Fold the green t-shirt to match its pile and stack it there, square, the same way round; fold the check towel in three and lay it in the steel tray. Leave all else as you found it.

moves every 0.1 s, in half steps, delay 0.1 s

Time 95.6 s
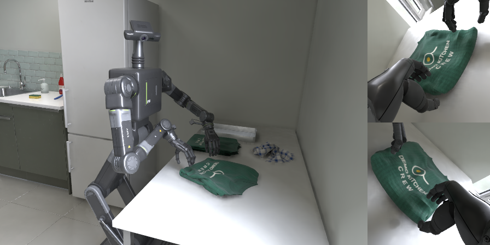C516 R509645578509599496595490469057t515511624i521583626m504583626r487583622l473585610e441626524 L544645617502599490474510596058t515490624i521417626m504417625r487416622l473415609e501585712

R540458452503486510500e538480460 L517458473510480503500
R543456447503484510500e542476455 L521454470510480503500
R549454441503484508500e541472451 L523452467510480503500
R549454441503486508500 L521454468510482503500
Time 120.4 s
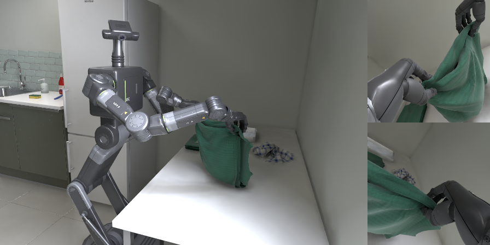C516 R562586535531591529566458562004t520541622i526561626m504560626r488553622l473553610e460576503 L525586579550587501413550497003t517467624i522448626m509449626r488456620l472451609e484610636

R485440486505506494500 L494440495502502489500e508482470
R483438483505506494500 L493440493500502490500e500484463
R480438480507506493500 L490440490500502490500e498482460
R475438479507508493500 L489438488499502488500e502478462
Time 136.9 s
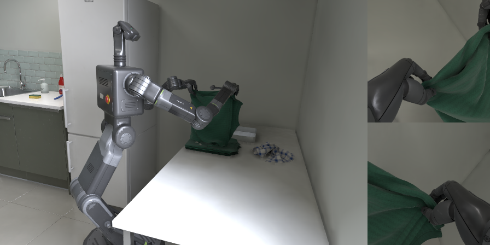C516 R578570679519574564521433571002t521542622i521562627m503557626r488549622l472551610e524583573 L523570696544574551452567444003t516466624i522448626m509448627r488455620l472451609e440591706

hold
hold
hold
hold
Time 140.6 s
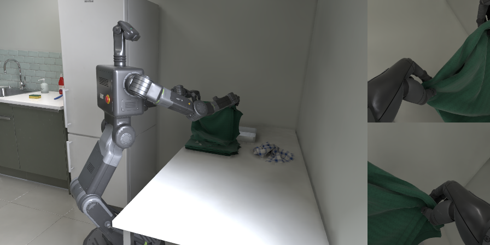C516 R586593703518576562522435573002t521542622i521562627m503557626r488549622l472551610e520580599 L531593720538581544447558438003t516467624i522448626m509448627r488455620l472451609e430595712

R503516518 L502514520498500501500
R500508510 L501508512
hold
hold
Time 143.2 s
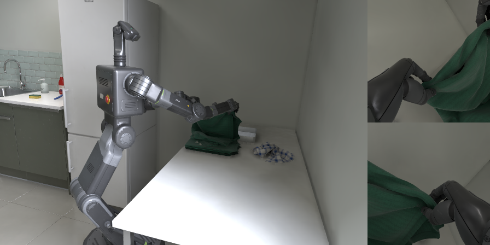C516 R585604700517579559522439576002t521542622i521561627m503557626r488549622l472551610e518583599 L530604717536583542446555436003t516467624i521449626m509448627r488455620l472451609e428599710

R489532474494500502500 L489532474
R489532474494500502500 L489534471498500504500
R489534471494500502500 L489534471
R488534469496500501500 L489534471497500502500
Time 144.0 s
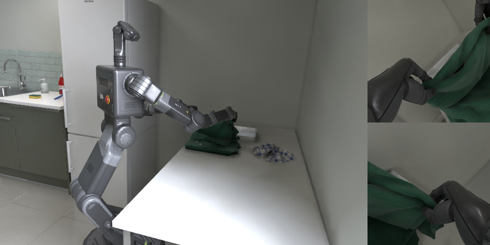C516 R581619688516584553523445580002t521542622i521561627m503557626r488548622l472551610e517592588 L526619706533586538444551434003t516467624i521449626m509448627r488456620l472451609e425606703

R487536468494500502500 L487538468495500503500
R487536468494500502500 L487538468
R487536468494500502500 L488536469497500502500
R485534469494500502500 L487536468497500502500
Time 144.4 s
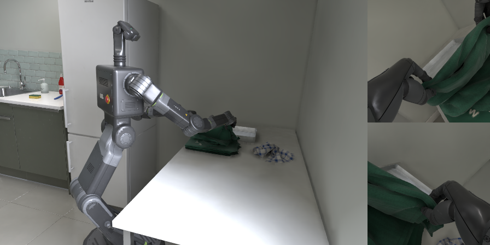C516 R579627682515586549524449582002t521542622i521561627m503557626r488548622l472550610e515596583 L524626699531588536443548433003t516467624i521449626m509448626r488456620l472451609e424609700

R487536468 L487534468497500502500
R487534468496500501500 L487536468498500504500
R487534468494500502500 L487534468497500502500
R488530469494500502500 L488532469497500502500
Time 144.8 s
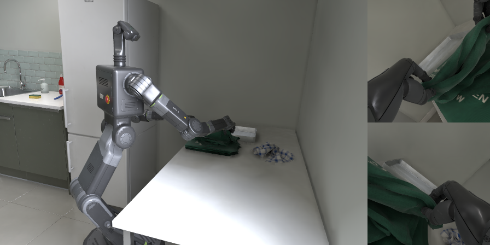C516 R577634675514587547525451584002t521542623i521561627m503557626r488548622l472550610e513599577 L522634693530589535442546432003t516467624i521449626m509448626r488456620l472451609e423612696

R487530472 L488530469497500502500e498508487
R489528474496500501500 L487528472
R490526473496500501500 L489528474497500502500
R489524474496500501500 L490526475
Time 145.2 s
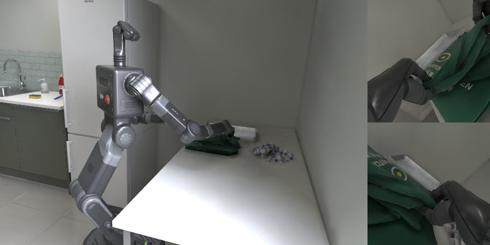C516 R575640669513589544525454585002t521542623i521561627m503557626r488549622l472550610e511602573 L520640687528590533442544432003t516467624i521449626m509448626r488456620l472451609e422614693

R488522477496500501500 L491522477497500502500
R490520480 L489520478
R492518479497500502500 L490520480
R492516481 L492518481498500501500
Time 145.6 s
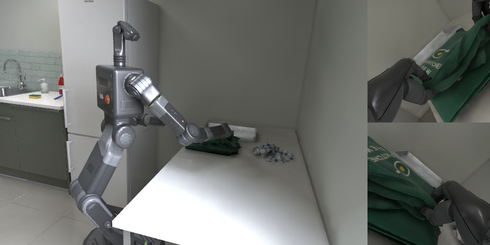C516 R573645665512590542525457586002t521542623i521561627m503557626r488549622l472550610e510603569 L518645682527591532441542431003t516467624i521449626m509448626r488456620l472451609e421616689

R493512483497500500500 L493512483
R494508492 L493506490498500501500
hold
R497500500
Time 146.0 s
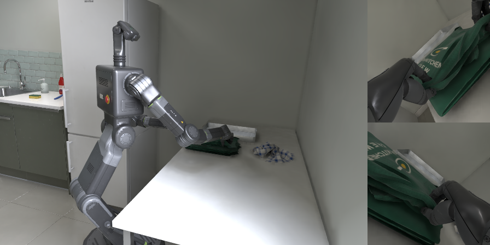C516 R573648662512590541525457587002t521541623i521561627m503557626r488549622l472550610e509604567 L518648680527591531441541431003t516467624i521449626m509448626r488456620l472451609e421617687

hold
hold
L497500500
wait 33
R498498501 L497498502
R503490510500500500500 L501490512
R505480521502500499500 L505480521
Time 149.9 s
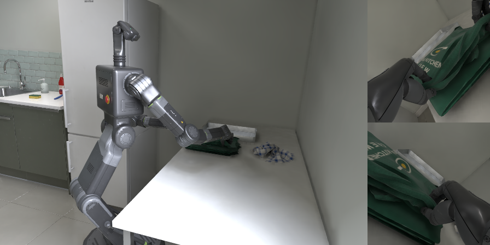C516 R573648662512591541525458587002t521541623i521561627m503557626r488549622l472550610e509604567 L518648680527591531441541430003t516467624i521449626m509448626r488456620l472451609e421617687

R508470529504502499500 L509472530502500499500
R510466532 L510466532
R512462533503502498500 L513462535502500496500
R511458536505502497500 L511458536502500496500e510482527
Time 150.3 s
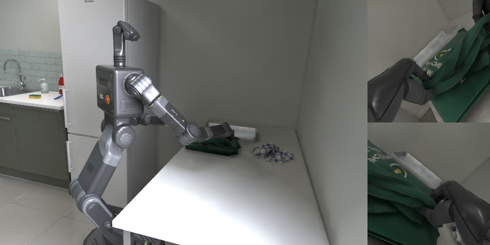C516 R575643667513590542526456586002t521541623i521561627m503557626r488549622l472550610e510603571 L520643685527591532441542431003t516467624i521449626m509448626r488456620l472451609e421615690

R511454536506502498500 L512456538503500498500
R514452537506502498500 L512452538503500498500
R514448537506502498500 L514450537505500497500
R512446533506502498500 L512448538505500497500
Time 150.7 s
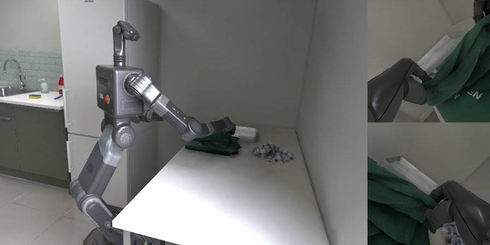C516 R578634675514588546526452584002t521541623i521561627m503557626r488549622l472550610e513600576 L523634693529590534442544432003t516467624i521449626m509448626r488456620l472451609e423612695

R511440529508502497500 L513442535504500495500
R509440526508502497500 L511440529504500495500
R508436521508502497500e516480508 L508436521507500495500e515478521
R506432515508502497500e517478503 L507434517507500495500e517478520
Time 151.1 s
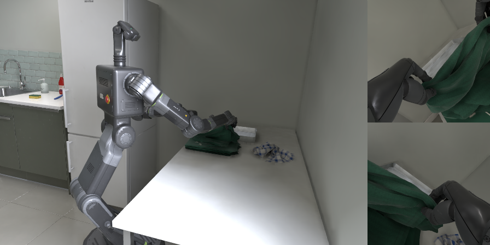C516 R581623681516585550526448581002t521542623i521561627m503557626r488549622l472550610e515597580 L526623699531588536443548433003t516467624i521449626m509448626r488456620l472451609e425609698

R506430508509502496500 L507430513507500495500e517478517
R503426505509502496500 L506428508505500494500e517480513
R504424502510502497500 L503424505507502493500e519478513
R504420502510502497500 L503422505510502493500e519476513
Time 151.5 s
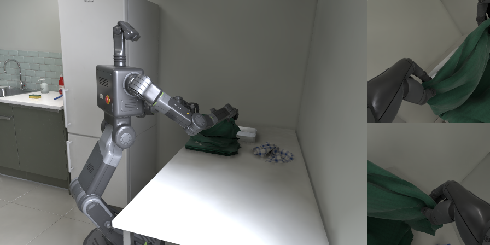C516 R582610683519582554526443578002t521542623i521561627m503557626r488549622l472550610e518593580 L528610701534585540445552435003t516467624i521449626m509448626r488456620l472451609e429604702

R504420502510502497500 L503420508510502493500e519474513
R503418500509502496500 L505418507509502491500e521472512
R503416498509504496500 L503418505509504491500
R500418497509504496500m502486493 L504420502509504491500
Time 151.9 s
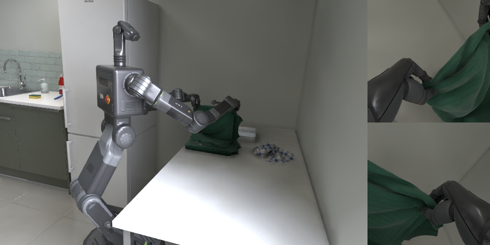C516 R584594683521578559526437573002t521542623i521561627m503557626r488549622l472550610e520590579 L529594703539581544447559440003t516467624i521449626m509448626r488456620l472451609e433600704

R500420497510502497500 L501420502509502491500
R499420496508502497500 L500422500509502491500
R500422493506502498500 L500424497508502494500e523468511
R497424490506502498500 L500424493508502494500e524466510
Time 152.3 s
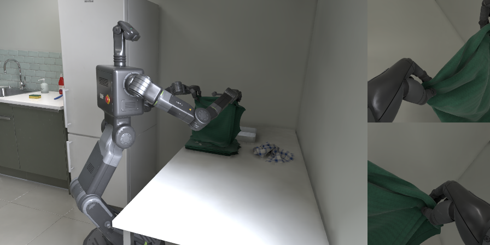C516 R585579682524574563526433569002t521542623i522561627m504557626r488549622l472550610e522586578 L530579703544576548449565444003t516467624i521449626m509448627r488456620l472451609e437595706

R495426486506502498500 L497428490507502493500e522468507
R494428482505502497500 L495430486507504493500
R492428479505502497500 L494430485507504493500
R491432477506500498500 L493432483507502493500
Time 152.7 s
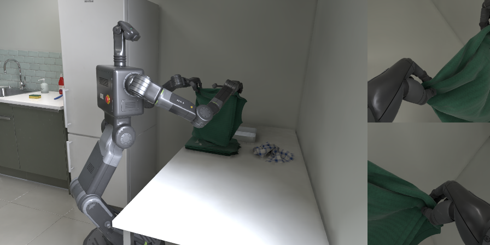C516 R585565679526571565526430566002t521542622i522561627m504557627r488549622l472550610e525581576 L531565701548571550451570449003t516467624i521449626m509448627r488456620l472451609e441588707

R491434477506500498500 L493434480505502494500
R491436474 L492438479505502494500
R491442474503502498500 L491442477507504495500m496514492e520470498
R489442474 L491444477507504495500e519470499
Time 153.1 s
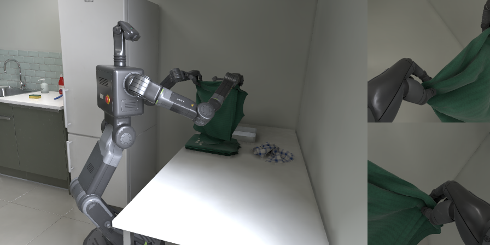C516 R583553675526569567525428564002t521542622i522561627m504557627r488549622l472550610e527578573 L530553697552567552453574452003t516467624i521449626m509448627r488456620l472451609e446583706

R489446474503502498500 L489448478505502494500m497515492e519470496
R490448475 L490452480504502495500t505459479
R491454477 L490454480504502495500
R491458477503500500500 L490458480503502498500t506458479
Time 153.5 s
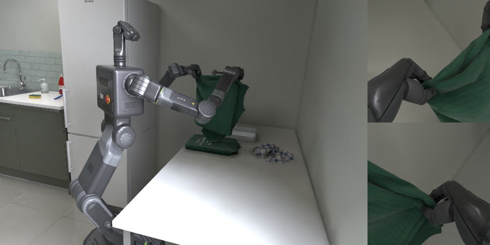C516 R582543670528568568525426563002t521542622i522561627m504557627r488549622l472550610e528574570 L529543693555564554454577455003t515467624i521448626m503448627r489456620l472451609e449578706

R490462480 L492464481505502497500
R490466483 L491468484m503516492
R492478489502502499500 L493480490
R495490496 Lt506458478
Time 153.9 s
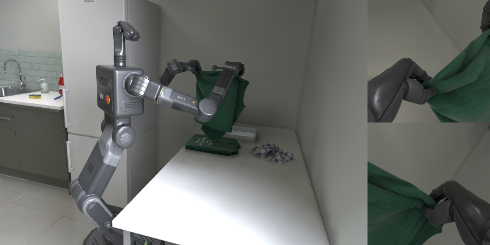C516 R581537666528567569525426562002t521542622i522561627m504557627r488549622l472550610e529571568 L528537689557562554455579458003t515466625i521448626m502448627r489457620l472451609e452574704

L497498502
hold
hold
hold
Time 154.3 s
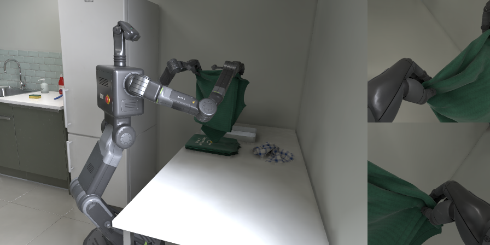C516 R581536665528567569526425562002t521542622i522562627m504557627r488549622l472550610e529571568 L528536689557562554455579458003t515466625i521448626m502448627r489457620l472451609e453573704

hold
R496496501 L494498502
hold
L494498502
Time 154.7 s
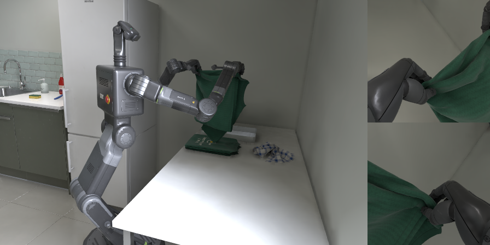C516 R581536665528567569526425562002t521542622i522561627m504557627r488549622l472550610e529571568 L528536689557562554455579458003t515466625i521448626m502448627r489457620l472451609e453573704

hold
R496498501
hold
hold
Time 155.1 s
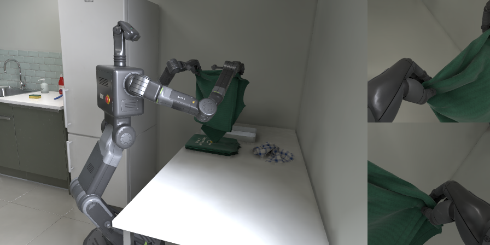C516 R581536666528567569525425562002t521542622i522561627m504557627r488549622l472550610e529571568 L528536689557562554455579458003t515466625i521448626m502448627r489457620l472451609e452573704

R496496501
R496500505 L498502504
R499508508 L499510508
R500516514 L500518514
R502522516 L500522517498500501500
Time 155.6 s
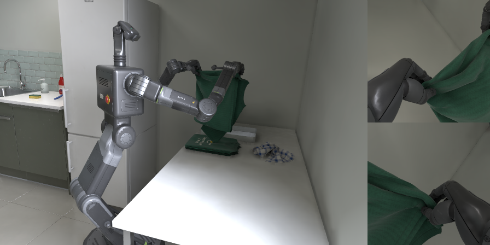C516 R581536666528567569525425562002t521542622i522562627m504557627r488549622l472550610e529572568 L528537690557562554455579458003t515466625i521448626m502448627r489457620l472451609e452574704

R502526520 L502524520
R503528522 L503528522497500502500
R503530525 L505530524e483514514
R506530525 L504530527497500502500
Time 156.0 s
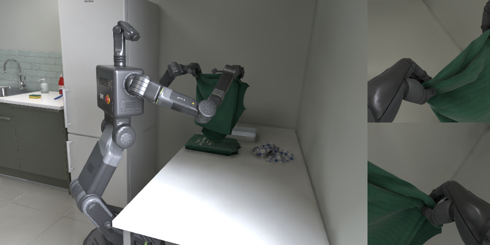C516 R582541669528567569525426562002t521542622i522561627m504557627r488549622l472550610e528574571 L529541693556563554454578457003t515466625i521448626m502448627r489457620l472451609e449578706

R505534528 L505534531
R505532531 L506534533497500502500
R506536533 L507536534497500502500
R507536534 L507534534497500502500
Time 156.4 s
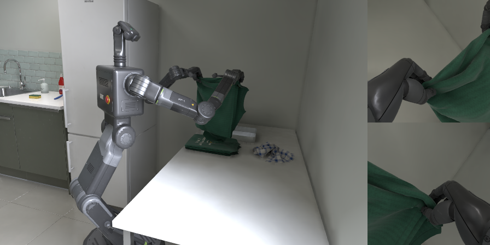C516 R584548675528567569526425562002t521542622i522561627m504557627r488549622l472550610e527577574 L531548698555565553453576455003t515466625i521448626m502448627r489457620l472451609e445581708

R508538536500502500500 L508536536497500502500
R508536539 L510536537498500504500
R508536539500504500500 L509538540498500504500
R508536539 L509536540497500502500e479508515
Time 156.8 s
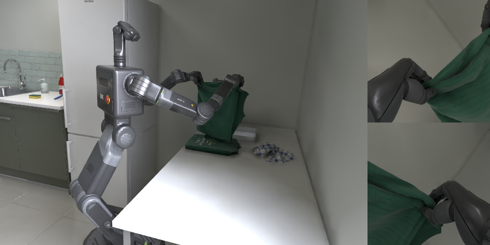C516 R586557682529567569526426562002t521542622i522561627m504557627r488549622l472550610e526579580 L533557706553567551451574453003t515466625i521448626m502448627r489457620l472451609e441584710

R508536539 L509536540495500503500
R509536540500502497500 L510534537
R509534540500504497500 L508536539495500503500
R508534536 L508536539497500502500
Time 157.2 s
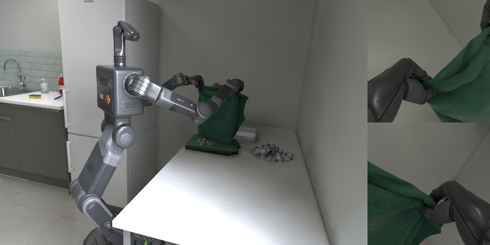C516 R589565690530567568527426561002t521542622i522562627m504557627r488549622l472550610e524580586 L536565714552570549449571452003t515466625i521448626m502448627r489457620l472451609e437586713

R507534534500502500500 L510534537497500502500
R507534534500502500500 L508534536498500504500
R507532534500504500500 L508532531496500505500
R506530533 L508532531
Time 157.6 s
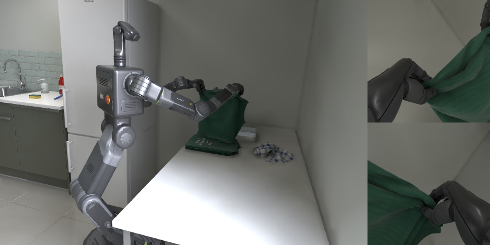C516 R591572698531567568527426561002t521542622i522562627m504557627r488549622l472550610e522579593 L538572721550572548448569450003t515466625i521448626m502448627r489457620l472451609e435588714

R505528531 L507528530497500502500
R505526528502502499500 L504526529497500502500
R506524525502504499500 L504524527497500502500
R503522522 L505522524e495496506
